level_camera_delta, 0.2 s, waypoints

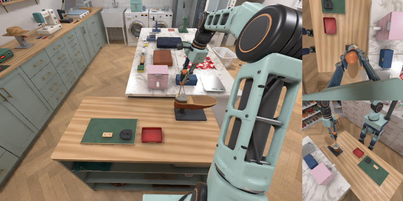R 181 417 618, -17 98 10, -24 -14 96, 31. Base. Camera 765, 0 70 72, 100 0 0

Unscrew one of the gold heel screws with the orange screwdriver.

R501500497501554508469 B500500500
